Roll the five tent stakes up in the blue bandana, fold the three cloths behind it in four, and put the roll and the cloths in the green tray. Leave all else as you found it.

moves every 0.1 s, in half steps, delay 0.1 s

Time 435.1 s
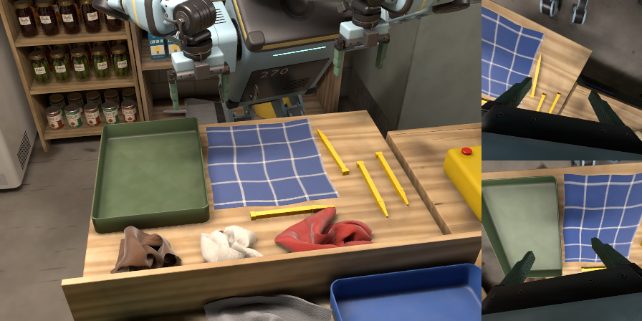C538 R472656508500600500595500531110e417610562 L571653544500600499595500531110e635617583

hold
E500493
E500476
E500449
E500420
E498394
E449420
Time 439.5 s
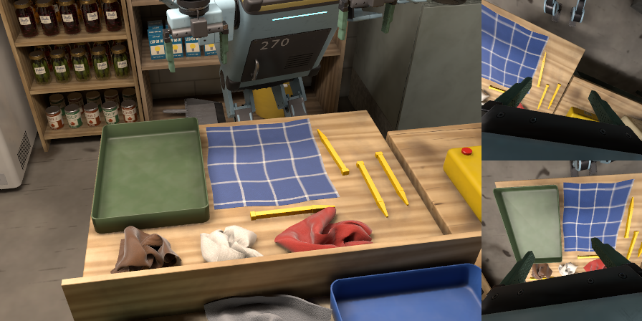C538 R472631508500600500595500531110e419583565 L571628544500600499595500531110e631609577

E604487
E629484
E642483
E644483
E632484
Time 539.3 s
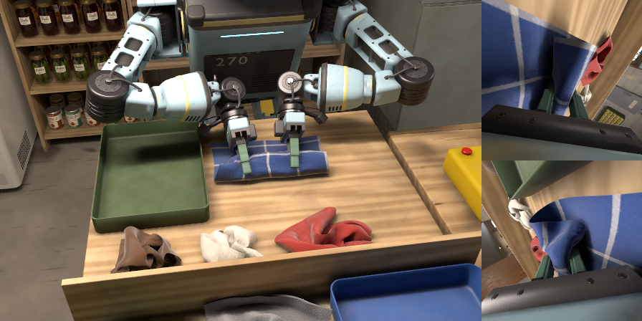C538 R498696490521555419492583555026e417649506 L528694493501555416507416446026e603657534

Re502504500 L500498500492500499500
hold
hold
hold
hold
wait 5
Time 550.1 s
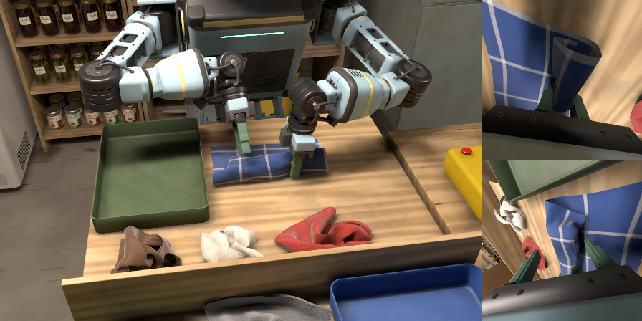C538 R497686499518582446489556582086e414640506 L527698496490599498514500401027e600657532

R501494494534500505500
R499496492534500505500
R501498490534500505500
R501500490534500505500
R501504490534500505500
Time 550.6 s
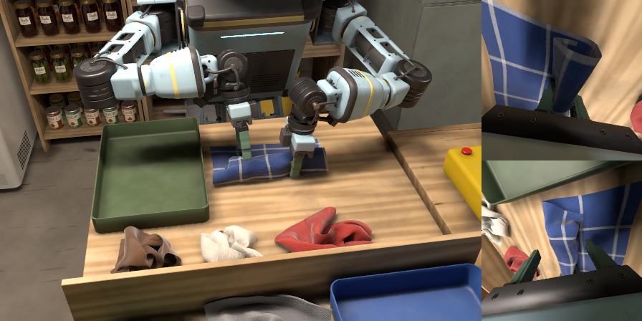C538 R497685496514596475487527595086e413639506 L527698496490599498514500401027e600657532

R501504492534500505500e510500497
R501506492534500505500e510502497
R501506492530500504500e517506496
R501506496518500502500e510506497
hold
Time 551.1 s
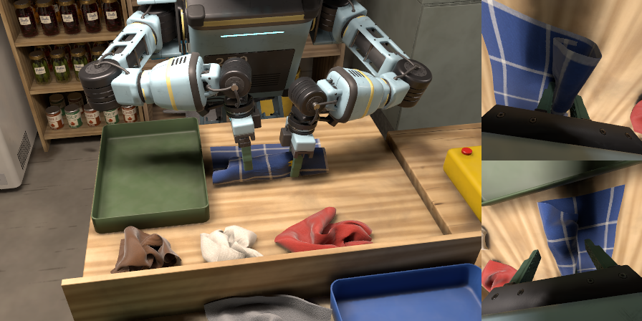C538 R498686494510599501486500599086e417640505 L527698496490599498514500401027e600657532

hold
hold
hold
hold
hold
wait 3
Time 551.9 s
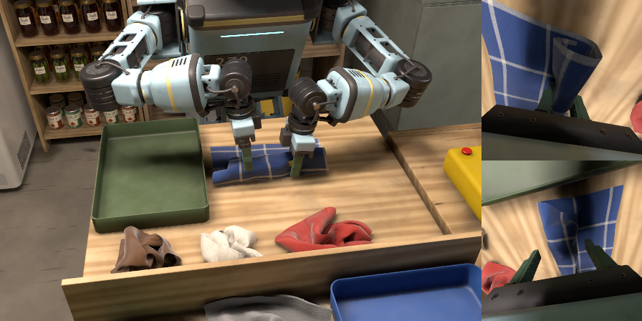C538 R498686494510599501486501599086e417640505 L527698496490599498514500401027e600657532

hold
hold
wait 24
R500512500
R500522498500500500503
R500528498
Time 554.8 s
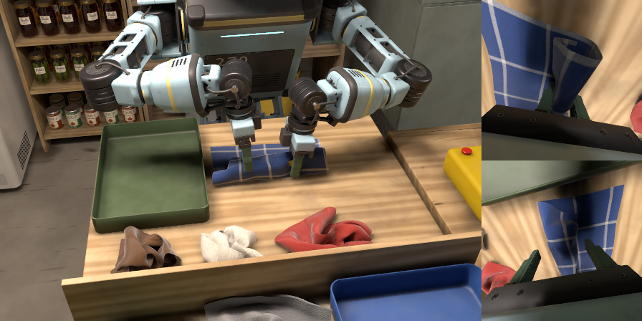C538 R498687494510599501486501599086e416640505 L527698496490599498514500401027e600657532

R500528500
R500528502
R500526500
R500526500
R500526500
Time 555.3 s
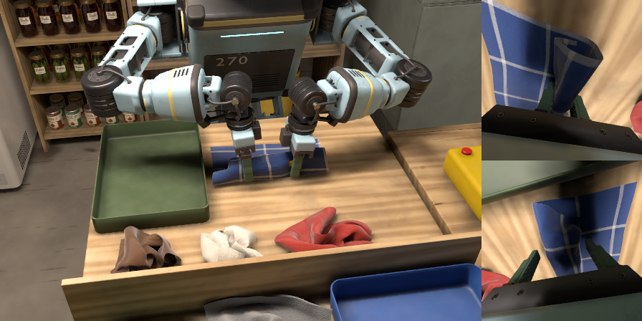C538 R498694494510599501486501599089e416644506 L527698496490599498514500401027e600657532

R500526500
R500524500
R498516500
hold
R500500500
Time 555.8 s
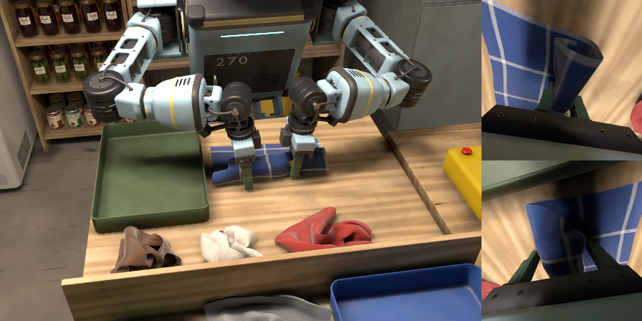C538 R498701494510599501486501599089e416648506 L527698496490599498514500401027e600657532

hold
hold
hold
R500498498500500500490
R500498498500500500481
R500500498
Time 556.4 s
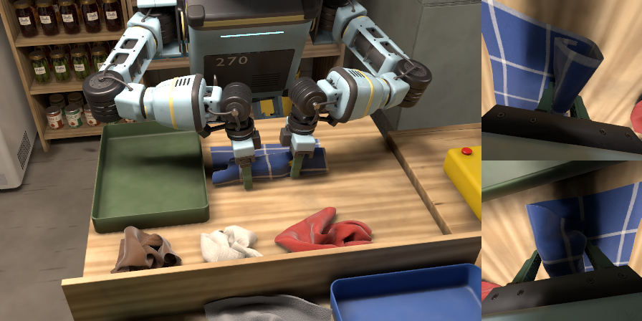C538 R498700494510599501486501599070e416648506 L527698496490599498514500401027e600657532

R500500498500500500491
R500500498
R501500496
R501500496500500500491
hold
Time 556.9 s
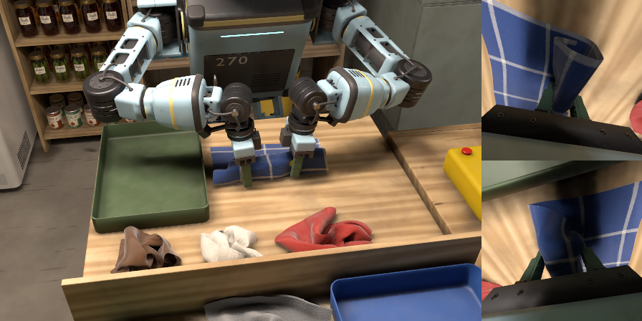C538 R498700494510599501486500599053e416648506 L527698496490599498515500401027e600657532

hold
hold
R500500498500500500494
hold
hold
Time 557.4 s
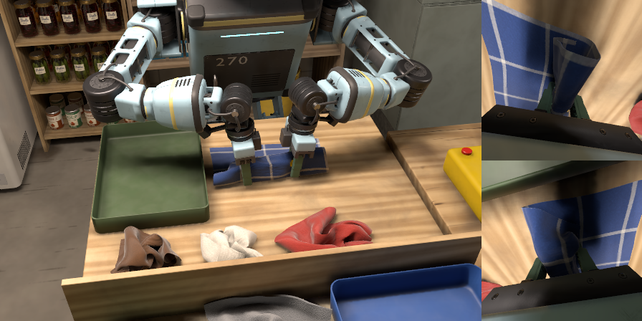C538 R498701493510599501486500599047e416648506 L527698496490599498515500401027e600657532

hold
R500500498500500500496 L500500502500504500506
hold
L500502502
hold
R500500498500500500494 L500502502500502500510
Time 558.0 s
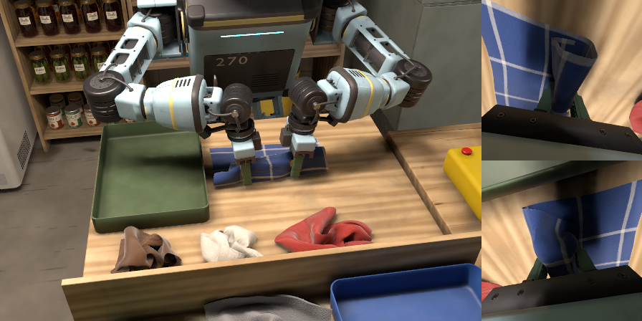C538 R498701493510599501486500599045e417648506 L527698496490599498514500401028e600657532

hold
L500500500500500500490
L500500500500500500490
L500500500500500500490
hold
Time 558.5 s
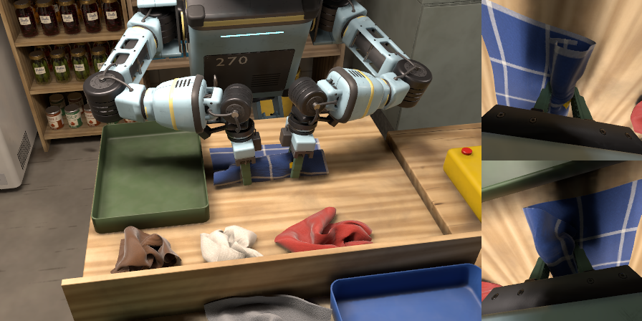C538 R498701493510599501486500599039e417648506 L527698496490599498514500401029e600657532

R500500500500500500495 L500502498500500500507
hold
hold
hold
hold
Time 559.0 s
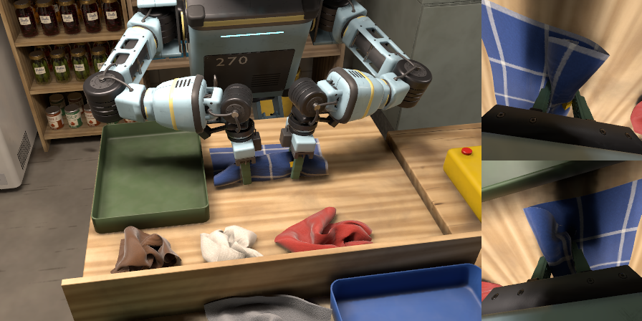C538 R498701493510599501486500599034e417648506 L527699496490599498514500401036e600657532

hold
hold
hold
hold
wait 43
R500498500500500500496 L500500500500500500496
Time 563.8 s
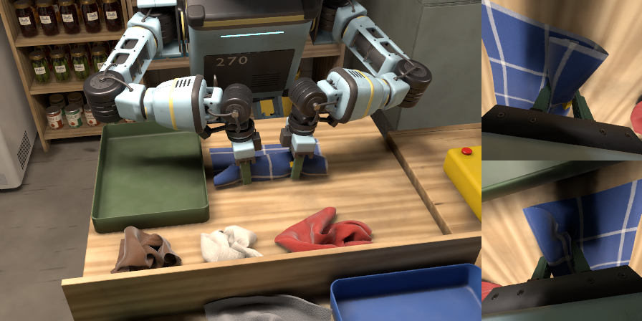C538 R498701493510599501486500599034e417648506 L527699496490599498514500401036e600657532

hold
L500498500500500500496
hold
L500500500500500500496
hold
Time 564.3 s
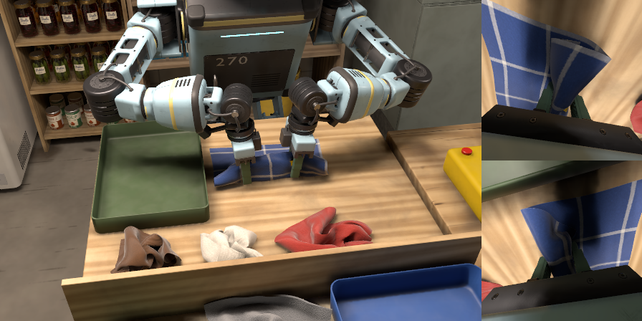C538 R498700493510599501487500599033e417648506 L527698496490599498514500401028e600657532

R500500500500500500496 L500500500500500500496
hold
R500500500500500500496 L500502500500500500496
hold
R500500500500500500496 L500502500500500500505
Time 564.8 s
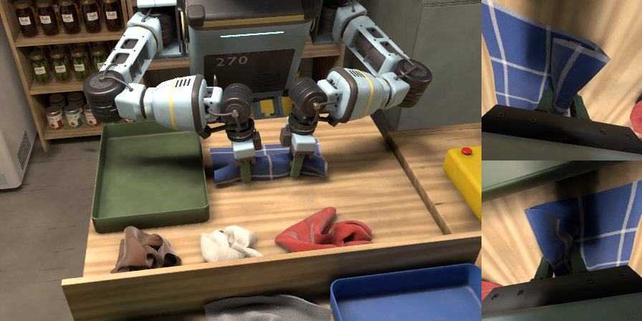C538 R498700493510599501486500599028e417648506 L527698496490599498514500401027e600657532

R500500500500500500505
hold
hold
hold
hold
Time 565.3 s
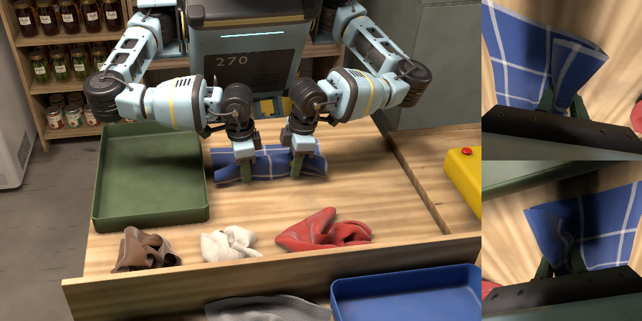C538 R498700493510599501486500599027e417648506 L527698496490599498514500401027e600657532

hold
R503498496486502498500 L502500498486500498500
R505496491470502496500 L505498495470500496500
R508494489464500495500e492488501 L507496493464500495500e521490509
R508494489464500495500e496488499 L507496491464500495500
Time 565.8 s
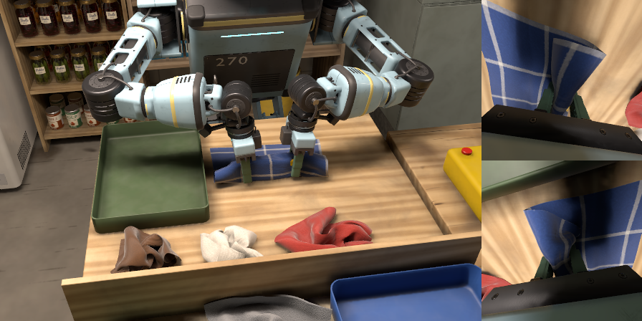C538 R498700492512599487486514598027e415646506 L528698495492598484513486402027e603656534

R508494489464502495500 L505496491466500495500
R507492491467502493500 L505494493466500495500
R507492491467500493500 L507494493466500495500
R507492491464500495500 L507494493466500495500
R507492491464502495500 L507494493466500495500
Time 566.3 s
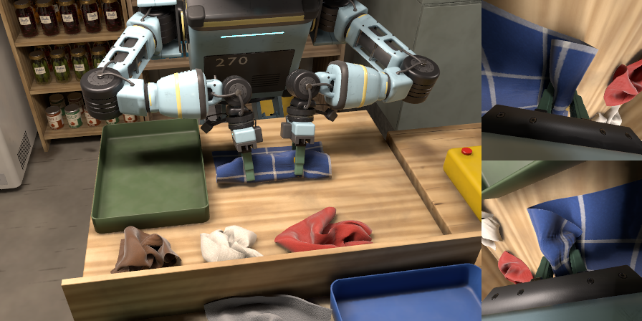C538 R500698490517589457487545588027e415646506 L530696493496589454512454412027e607656536

R507492493464502495500 L505492493466500495500
R507492493464500495500 L505492493466500495500
R507492493466500495500 L507492493466500495500
R507492493466500495500 L507492493466500495500e505508507
R507492493464500495500 L507494493466500495500e503508506
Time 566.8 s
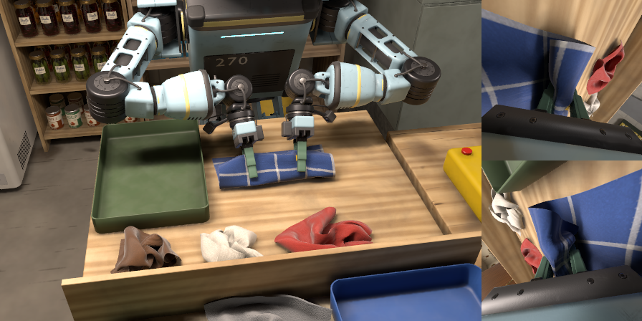C538 R502697488519572433490569571027e417649506 L532695491499571430510430429027e609658538

R507492493465500493500 L507494495464500495500e501514506
R507494495465500493500 L507494495466498495500
R507494495464500495500e522514499 L505494495466498495500
R505494495468502496500 L505496495468500498500
R505496497480500497500 L503498496480500499500
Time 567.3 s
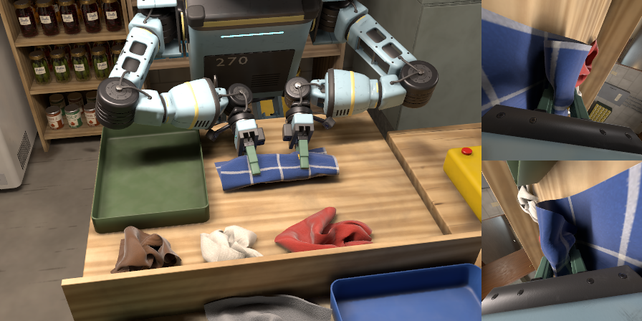C538 R504695486523542412494590542027e423653506 L534693489503542409506409458027e609663540

hold
L500498500500500500500
hold
hold
hold
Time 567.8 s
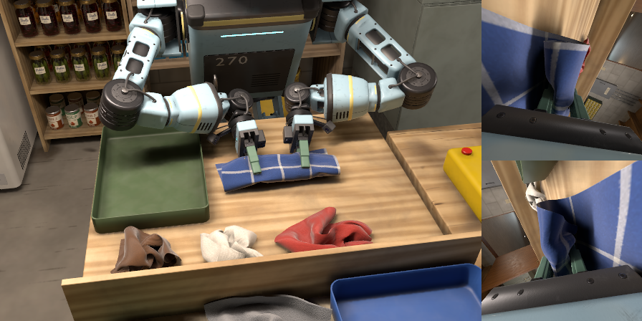C538 R504695486523537410494593537027e423654506 L534693489503537407505407463027e609663540

hold
L500498502
L499494504500500500517
L499492506
R500498500500502500505 L499488510
L497488520504500501500
L496486530510500501540
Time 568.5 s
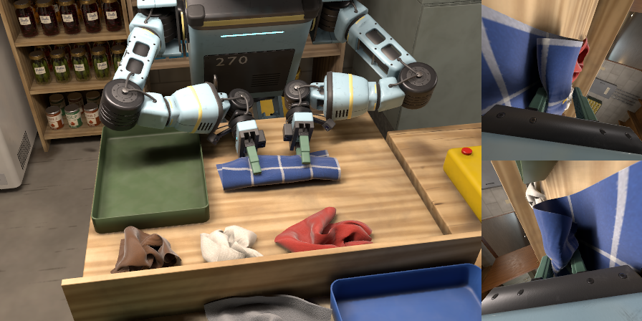C538 R504694486522537410495593537026e424654506 L534691491503537407505407463044e609663540

L495484534522500503540
L496484532532500504528e499478490
L497484524538500505500e501472490
R500500500 L498484518538500505500e501472492
L499484508538500505500
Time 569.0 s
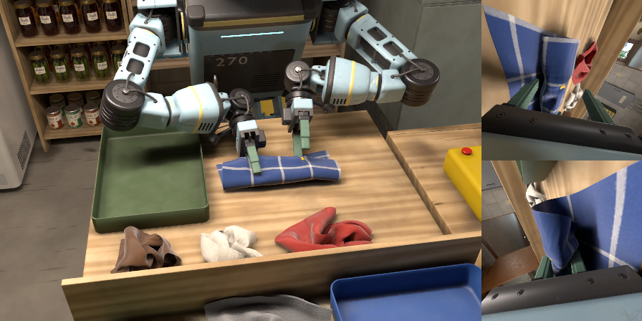C538 R504694486522537410495593537026e424654505 L533686498501559420508420441085e609658538

L500488502538500505500
L500488498538500505500
L501490496538500505500
L501492494540500505500
L501494492538500505500
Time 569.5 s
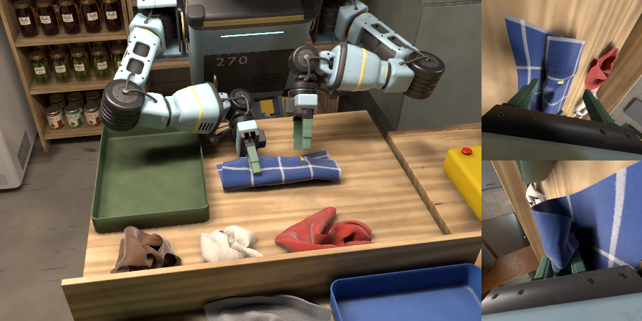C538 R504695486522538410494593537026e424654506 L533683499498582442512443419085e609653537

L502496488538500505500
L502500488538500505500
L502504488538502505500
L501506490538502505500
L501506490538500503500
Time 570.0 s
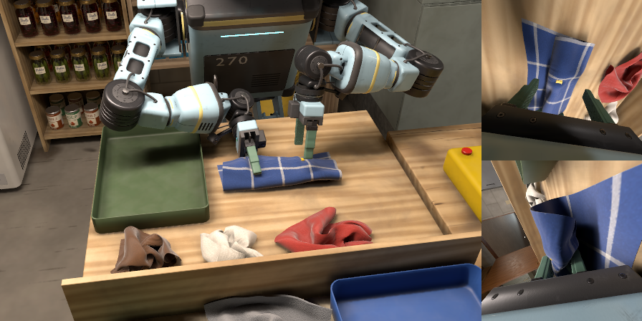C538 R504695486522538410494593537026e424654506 L533682496493596475513476404085e607651535

L501506490534500503500
L501504494522500503500
hold
hold
L500500500
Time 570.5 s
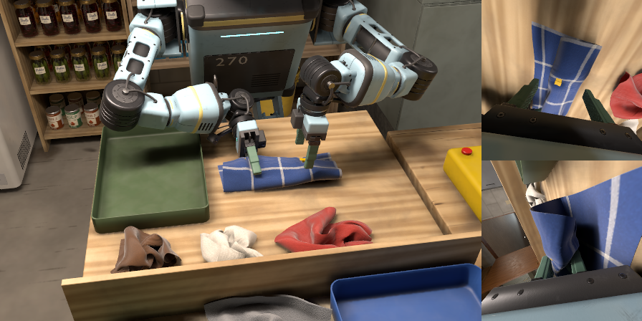C538 R504695486522538410494593537026e424654506 L533684494490599499513500401085e603651532

hold
hold
hold
hold
hold
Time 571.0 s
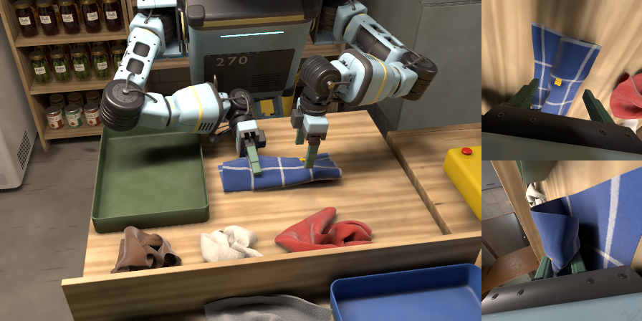C538 R504695486522538410495593537026e424654506 L533684494490599499513500401085e602651532

L492506497500500500503
L487510492500500500506
L485514492
L485516492
L489520494
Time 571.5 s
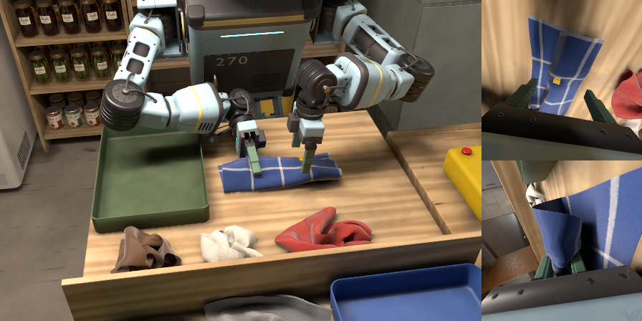C538 R504695486522538410495593537026e424654506 L530686492490599499513500401091e600653531

L494522497
L498524500
L500526500
L500528500
L500528498
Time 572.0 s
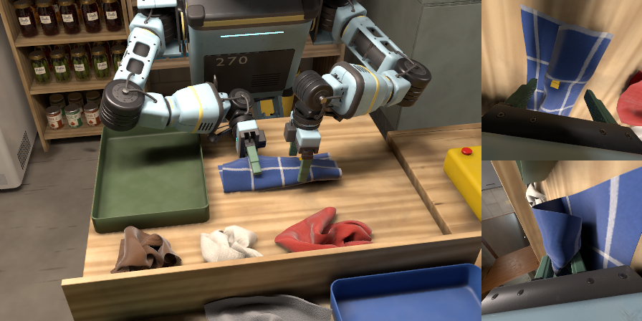C538 R504695486522538410495593537026e424654506 L529693492490599499513500401091e599656532

L500526500
L502524500e504506503
L500516500e504500503
hold
L500500500
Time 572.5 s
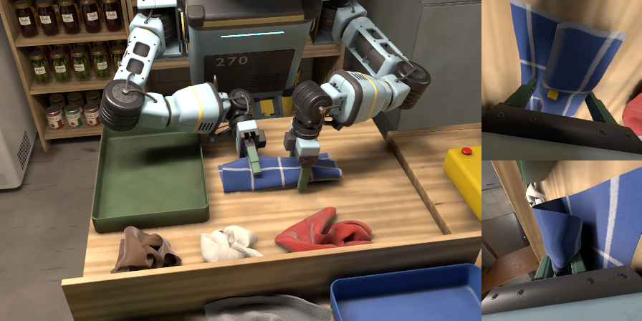C538 R504694486522537410495593537026e424654506 L529698492490599498513500401091e600658532

hold
hold
L500498500500500500496
hold
L500500500500500500496
